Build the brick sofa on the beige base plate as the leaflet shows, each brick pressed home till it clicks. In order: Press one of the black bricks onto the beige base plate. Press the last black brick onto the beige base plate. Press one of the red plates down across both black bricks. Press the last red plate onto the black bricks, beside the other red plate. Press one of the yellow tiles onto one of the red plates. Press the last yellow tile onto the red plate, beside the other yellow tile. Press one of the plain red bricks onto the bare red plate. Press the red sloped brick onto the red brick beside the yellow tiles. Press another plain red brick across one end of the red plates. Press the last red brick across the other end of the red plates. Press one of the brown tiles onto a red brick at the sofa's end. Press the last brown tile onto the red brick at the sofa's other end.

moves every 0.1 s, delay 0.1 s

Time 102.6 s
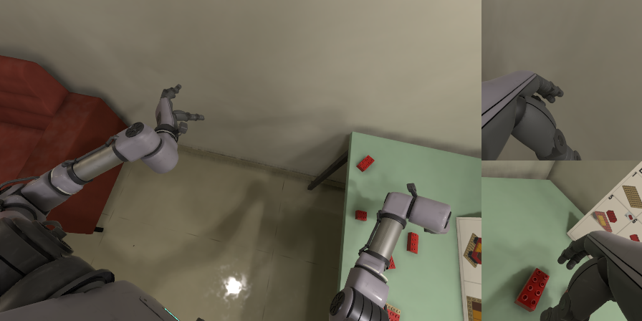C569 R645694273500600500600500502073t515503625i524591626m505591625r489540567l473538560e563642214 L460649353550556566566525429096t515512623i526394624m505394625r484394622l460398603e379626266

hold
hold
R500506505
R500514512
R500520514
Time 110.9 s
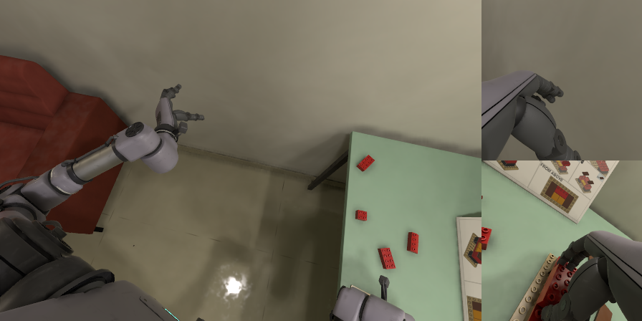C569 R607698205502600500591498459062t516507624i524584625m505583625r488543556l472540550e530651152 L460649353550556566566525429096t515512623i526394624m505394625r484394622l460398603e379626266

Rt500496500i500505500m500504500
R500500500t499493499i501509500m500509500r500498505l500499504
Rt499494500i501507500m500509500r500497506
R500495500t499498500i500503500m500504500r500498508l500499504
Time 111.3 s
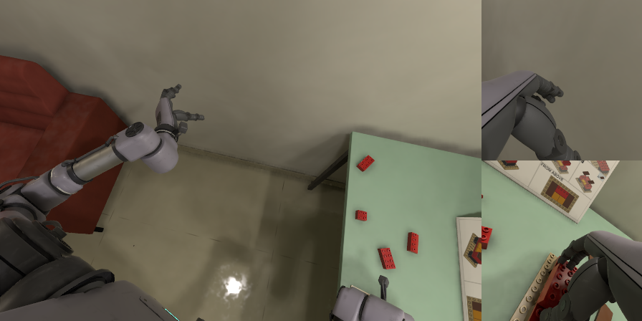C569 R607698205502600501591499459073t516502624i525591625m505590625r488542558l472540552e530651152 L460649353550556566566525429096t515512623i526394624m505394625r484394622l460398603e379626266

R500486500t500501501i500499501l500499504
R503480503501497498500m500498500r500500504l500499504
R508481508502491494500l500499504
R515485515504484489500t500501500
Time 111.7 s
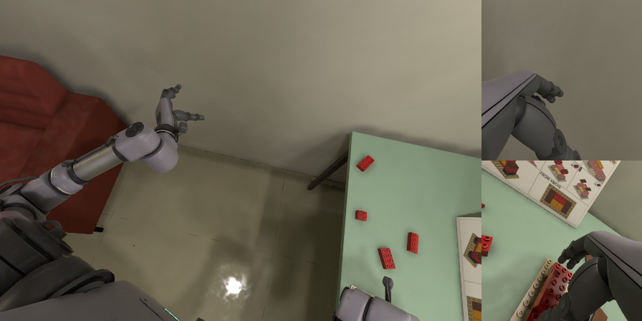C569 R608692206504600502593497462075t515502625i525591626m505591625r489540565l473538558e531651151 L460649353550556566566525429096t515512623i526394624m505394625r484394622l460398603e379626266

R523492522504476484500
R530497529503470482500
R534500533500466483500
R537502536497464486500
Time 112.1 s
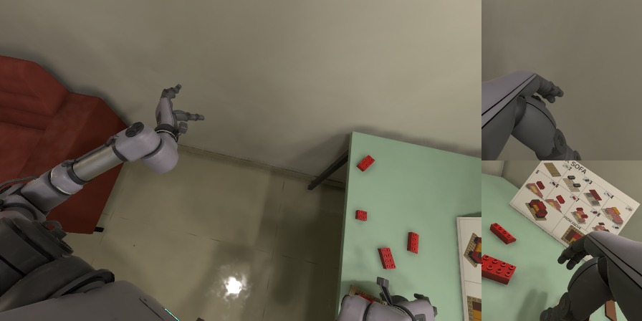C569 R619689217523597511597477497073t515503624i524591626m505591625r489540566l473538559e534650147 L459649353550556566566525429096t515512623i526394624m505394625r484394622l460398603e379626266

R539504538493463489500
R540505538491463493500
R540506537489464498500
R540506536487465502500
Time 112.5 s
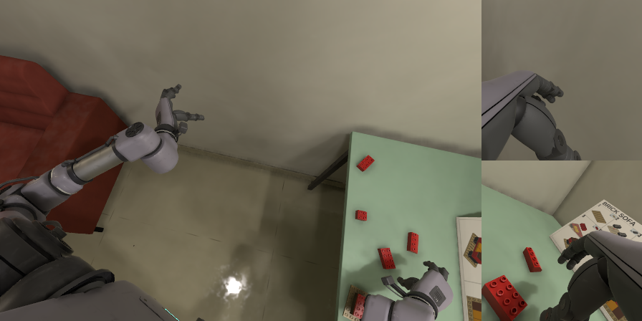C569 R635691232529595515581468550073t515503624i524591626m505591625r489540566l473538559e549648149 L459649353550556566566525429096t515512623i526394624m505394625r484394622l460398603e379626266

R538505534487467506500
R534505532488470510500
R530504528489473512500
R525502524491477512500
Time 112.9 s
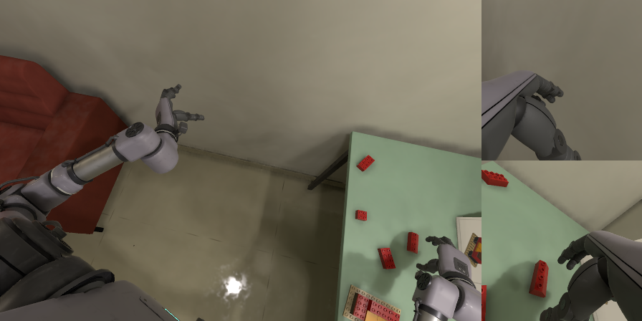C569 R650694246513599506551488585073t515503624i524591626m505591625r489540566l473538559e570645164 L460649353550556566566525429096t515512623i526394624m505394625r484394622l460398603e379626266

R517502517494484509500
R509501510497490506500
R503501504
R501501501500499501500
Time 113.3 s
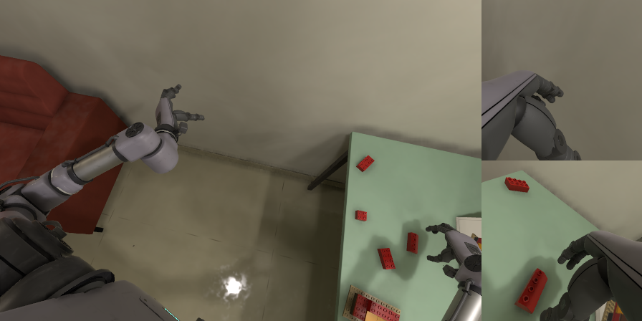C569 R656695252500600500533500594073t515503624i524591626m505591625r489540566l473538559e584638182 L460649353550556566566525429096t515512623i526394624m505394625r484394622l460398603e379626266

hold
hold
R492507501499500500500
R485516502
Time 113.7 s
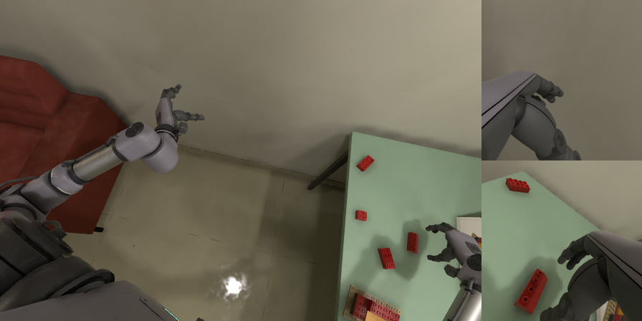C569 R656695252500600500533500595073t515503624i524591626m505591625r489540566l473538559e584637183 L460649353550556566566525429096t515512623i526394624m505394625r484394622l460398603e379626266

R484522502
R489524501
R495520500
R499514500
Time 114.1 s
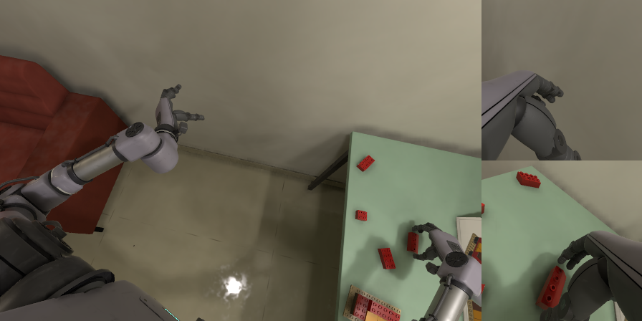C569 R650704253500600499533501595073t515503624i524591626m505591625r489540566l473538559e580641183 L460649353550556566566525429096t515512623i526394624m505394625r484394622l460398603e379626266

R501506500
R500502500
hold
hold
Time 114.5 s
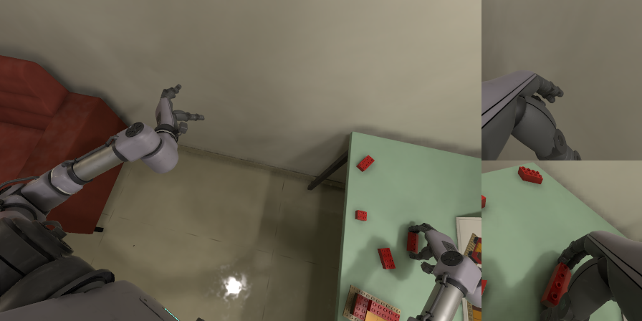C569 R650707253500600500533500595073t515503624i524591626m505591625r489540566l473538559e580641185 L460649353550556566566525429096t515512623i526394624m505394625r484394622l460398603e379626266

Rt500501500m500498501
Rt500505500i500497500m500495501
Rm500495500
Rt500505500i500497500m500495500
Rt500504500i500497500m500495500
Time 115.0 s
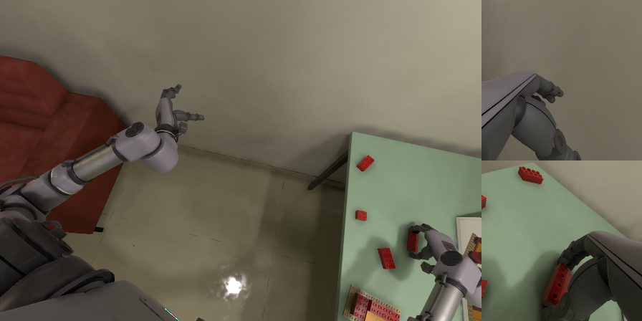C569 R650707253500600500533500595067t515506624i524589626m505587626r489540566l473538559e580641185 L460649353550556566566525429096t515512623i526394624m505394625r484394622l460398603e379626266

Rt500504500i500497500m500495500
Rt500499500i500497500m500500499
Ri500496500m500501500
hold
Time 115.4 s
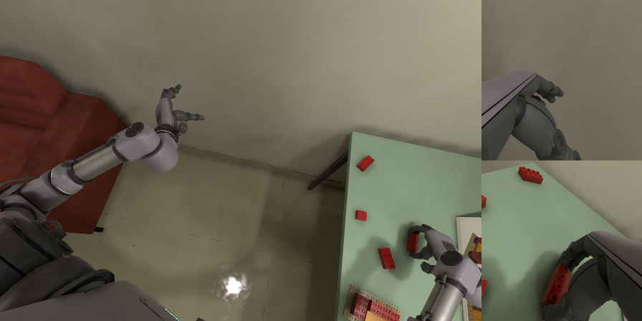C569 R650707253500600500533500595063t515507624i524585626m505584625r489540566l473538559e580641185 L460649353550556566566525429096t515512623i526394624m505394625r484394622l460398603e379626266

Ri500496500
Rt500509500i500498500m500496500
Rt501526497i499491499m500488498r500500498l500500498
Rt503540491i499483497m500481495r500500497
Rt503541490i498479497m500480495l500500497
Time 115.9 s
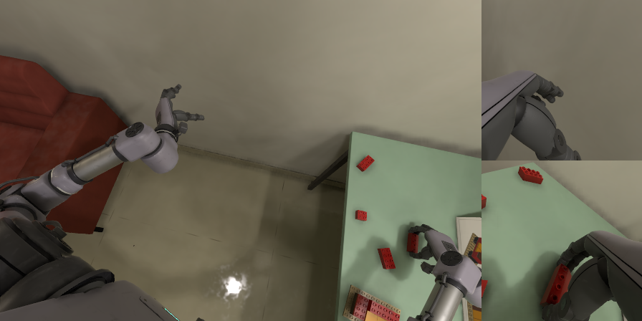C569 R650707253500600500533500595059t515509624i524583626m505583626r489540565l473538559e580641185 L460649353550556566566525429096t515512623i526394624m505394625r484394622l460398603e379626266

R500499500t504542489i498476496m500477494r500500497
R500494500r500500497l500500498
R500488500l500500498
R500482500i498477496r500500497l500500498
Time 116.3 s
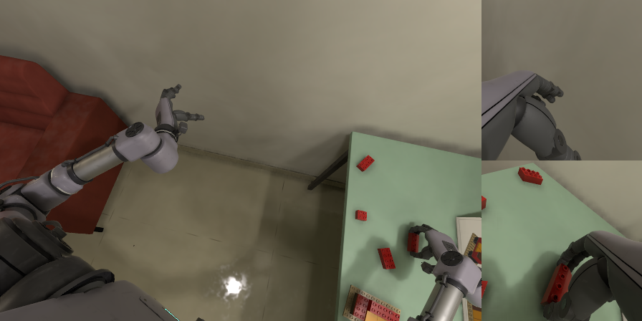C569 R650706253500600500533500595057t514511625i524583625m505583625r489540561l473538556e580641184 L460649353550556566566525429096t515512623i526394624m505394625r484394622l460398603e379626266

R501479500
R501481500r500501497l500501498
R500487500
hold
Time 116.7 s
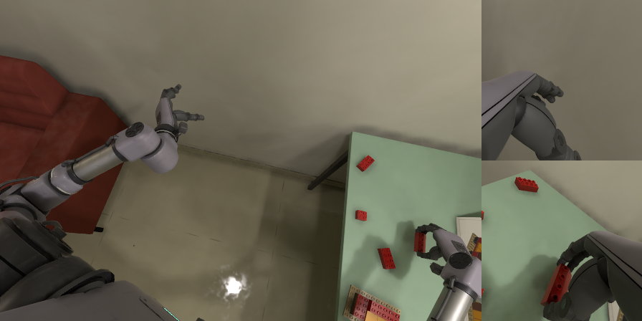C569 R650698253500600499533500595057t514511625i524583625m505583625r488540558l473538554e580640181 L460649353550556566566525429096t515512623i526394624m505394625r484394622l460398603e379626266

R500498500r500501499l500501498
hold
hold
R495495494500506500500
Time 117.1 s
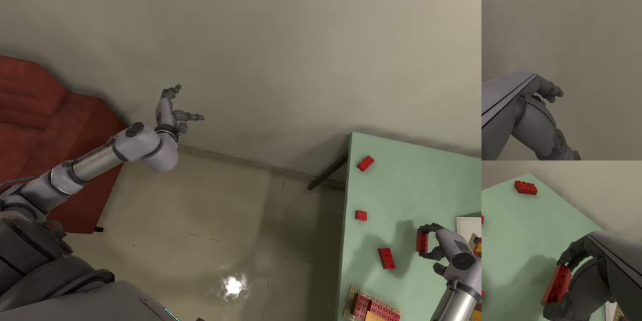C569 R650696253500600500533500595057t514511625i524583625m505583625r488542556l472540551e581640181 L460649353550556566566525429096t515512623i526394624m505394625r484394622l460398603e379626266

R489489487500513500500
R480487477499522500500
R472487471500530501500t505543488r500501499l500501500
R467488467500535501500
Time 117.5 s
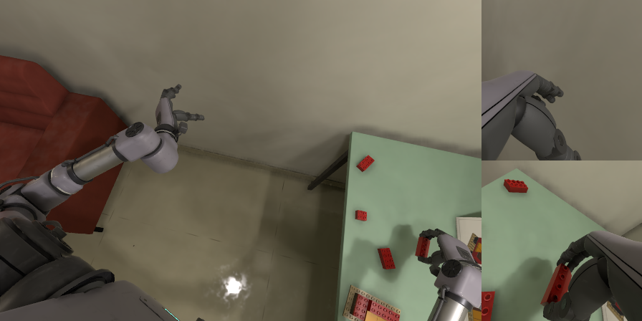C569 R646692248500600499549501587057t514511625i524583625m505583625r488542556l472540551e576643171 L460649353550556566566525429096t515512623i526394624m505394625r484394622l460398603e379626266

R466488464500538500500
R466489463500539500500
R466491463500539501500
R466493463499539501500
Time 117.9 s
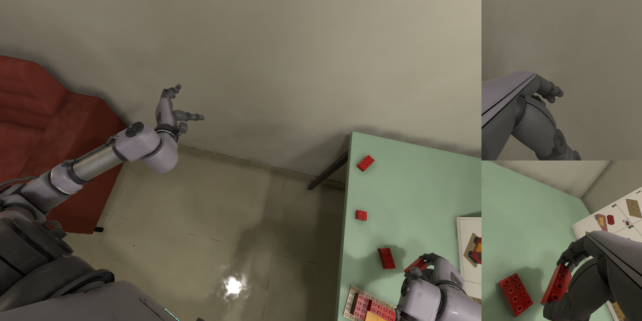C569 R632687233499600500587501549057t515511625i524583625m505583625r488543555l472541551e561647156 L460649353550556566566525429096t515512623i526394624m505394625r484394622l460398603e379626266

R466495463499539501500
R465498463499539501500
R467501464499537501500
R471505468499533501500
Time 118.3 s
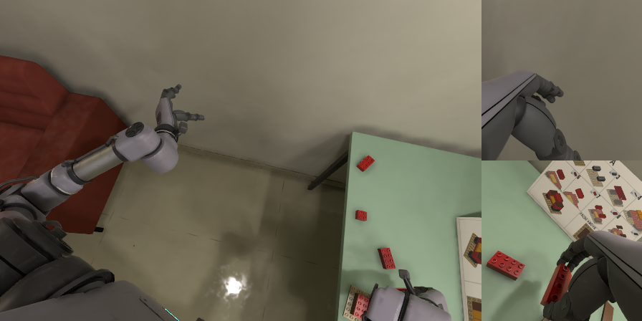C569 R618684217499600501600501494057t515511625i524583625m505583625r488543555l472541551e545650152 L460649353550556566566525429096t515512623i526394624m505394625r484394622l460398603e379626266

R478509475499526501500
R487514486499515501500
R494515495499506501500
R498510499
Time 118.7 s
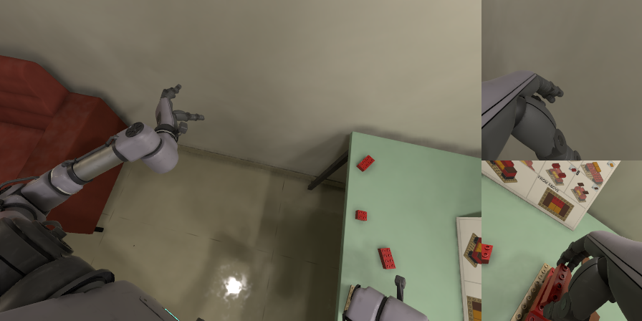C569 R608688206499600502591502458057t515511625i524583625m505583625r488543555l472541551e535652153 L460649353550556566566525429096t515512623i526394624m505394625r484394622l460398603e379626266

Rt506542488
hold
hold
R500503500499500499500
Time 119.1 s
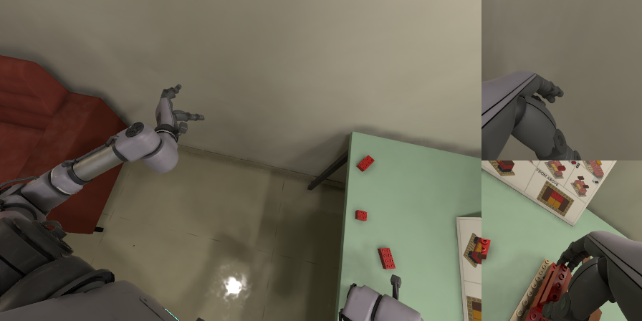C569 R608690206498600501590502457057t516511625i524583625m505582625r488543555l472541551e534652153 L460649353550556566566525429096t515512623i526394624m505394625r484394622l460398603e379626266

R499505499499499499500
R499505499
R500504499
R500504500
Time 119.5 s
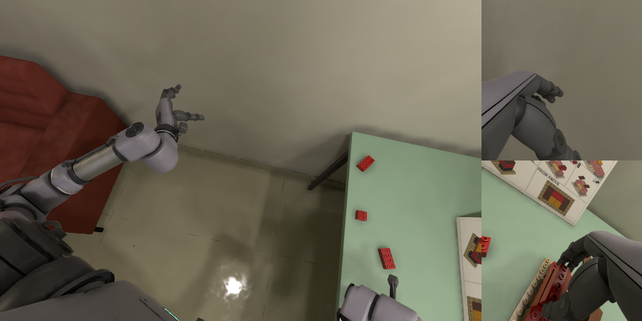C569 R607692206499600500591501458057t517511624i524583625m505582625r488543555l472541551e533652153 L460649353550556566566525429096t515512623i526394624m505394625r484394622l460398603e379626266

R500503500
R499503500
R500503500
Rt503542488
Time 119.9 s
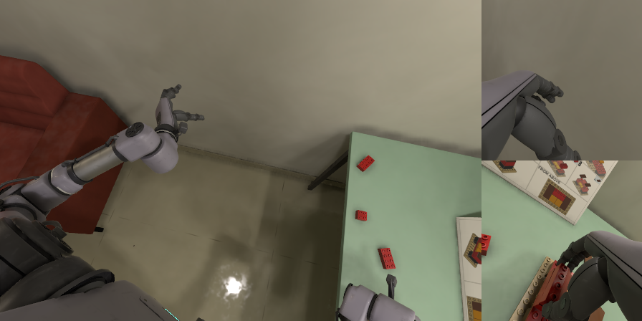C569 R607693206499600500591501458057t517511624i524583625m505582625r488543555l472541551e533652153 L460649353550556566566525429096t515512623i526394624m505394625r484394622l460398603e379626266

hold
hold
R499500500
R500499500
R500499499
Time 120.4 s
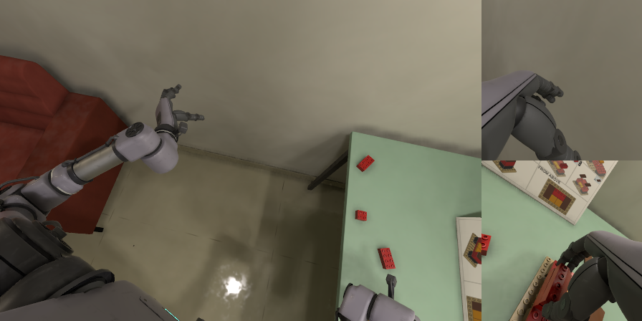C569 R607693206499600500591501458057t516510624i524583625m505582625r488543555l472541551e533652153 L460650353550556566566525429096t515512623i526394624m505394625r484394622l460398603e379626266

hold
R500500500
R500502500t502543488
R499502500
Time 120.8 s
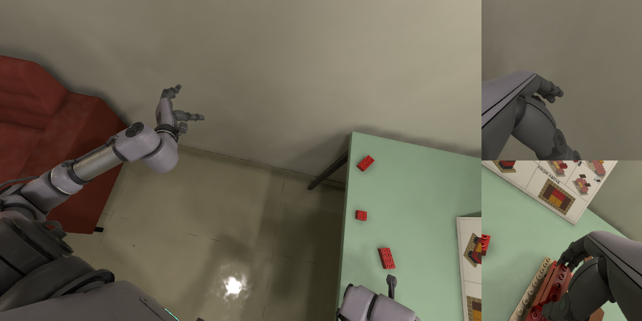C569 R607693205499600500591501458057t516510624i524583625m505582625r488543555l472541551e533652153 L460649353550556566566525429096t515512623i526394624m505394625r484394622l460398603e379626266

R499502500
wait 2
R499502499
R498506499
R496511499
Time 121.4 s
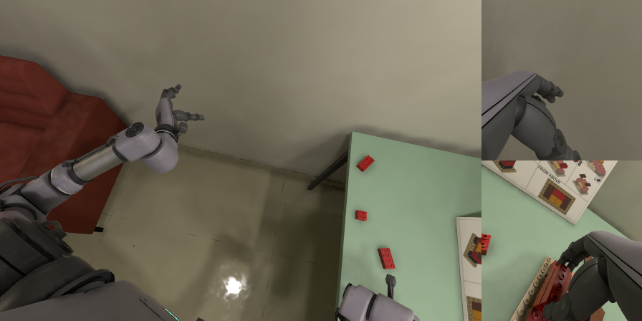C569 R607693206499600500591501457057t515510624i524583625m505582625r488543555l472541551e532652153 L460649353550556566566525429096t515512623i526394624m505394625r484394622l460398603e379626266

R495513498
R495514498
R494514498
R494516498
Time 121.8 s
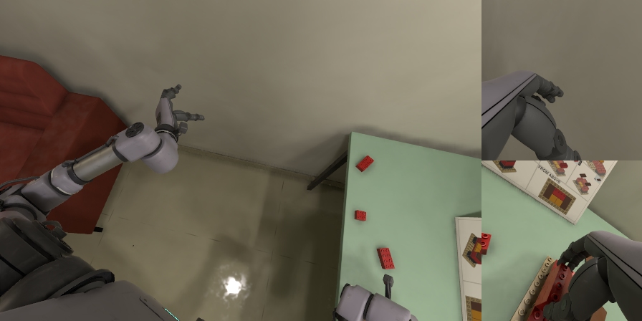C569 R607695206500600500591500458057t515510624i524582625m505582625r488543555l472541551e531652153 L460650353550556566566525429096t515512623i526394624m505394625r484394622l460398603e379626266

R493517497
hold
hold
hold
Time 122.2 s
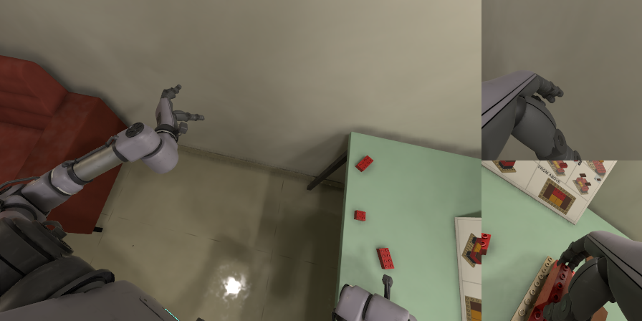C569 R607695205501600501591500457057t514510624i524582625m505582625r488543555l472541551e531652153 L460650353550556566566525429096t515512623i526394624m505394625r484394622l460398603e379626266

R496509499499500501500t502523497i499489499m500489498
R499502500500500500500t499500500i500499500m500499500
R500501500t500499500i500501500m500500501
Rm500500501
Rt501500500i500501500m500501500
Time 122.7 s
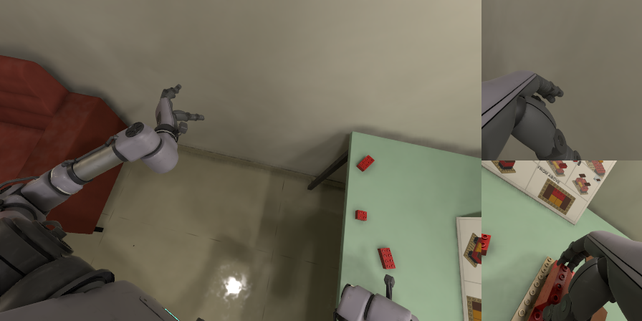C569 R607694206501600501590500457061t514507624i524583625m505583625r488543555l472541551e532652153 L460649353550556566566525429096t515512623i526394624m505394625r484394622l460398603e379626266

Ri500501500
Rt500497500i500505500m500504499r500500501
Rt500493500i501508500m500508500r500498505l500498504
Rm500508500r500497506l500499504
R500496500t500498500i500503500m500504500r500498507l500499504
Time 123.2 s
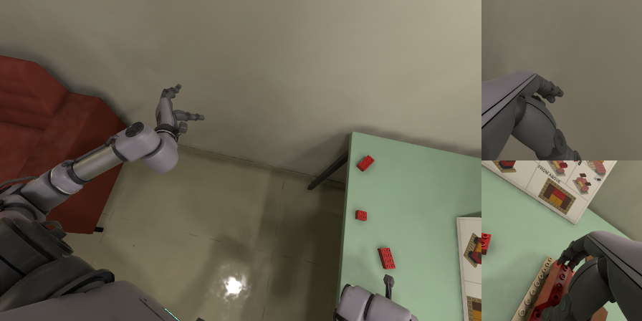C569 R607695206501600501590500457069t515504624i524588625m505588625r488542557l472540552e532652153 L460649353550556566566525429096t515512623i526394624m505394625r484394622l460398603e379626266

R500490500r500499505l500499504
R500483500i500499500m500499500r500500504l500499504
R500478500t500501500l500499503
R500479500
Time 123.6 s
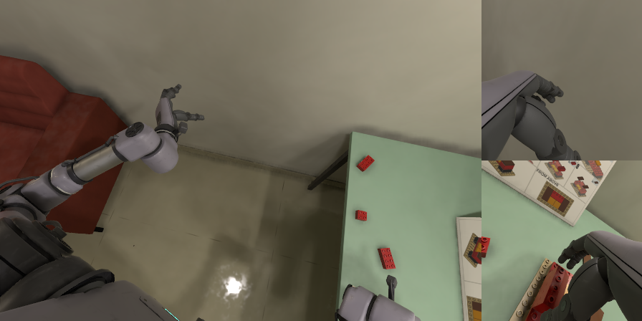C569 R607691205501600501591500458075t515502624i525591625m505592625r489540565l473538558e532652153 L460649353550556566566525429096t515512623i526394624m505394625r484394622l460398603e379626266

R500483500r500500501
R500490500
hold
hold
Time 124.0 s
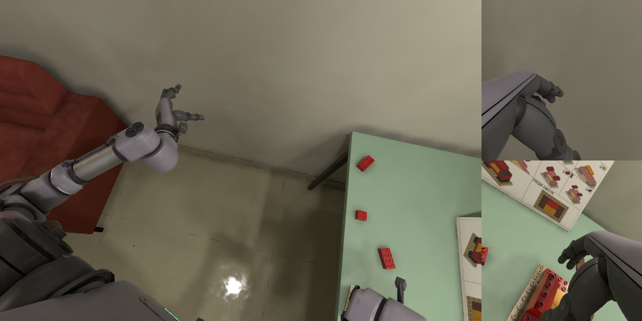C569 R607683205501600501591500458074t515502624i525591625m505591625r489540566l473538559e534652152 L460649353550556566566525429096t515512623i526394624m505394625r484394622l460398603e379626266

hold
B501501505
B505501518
R500500501 B510503535
B515504550
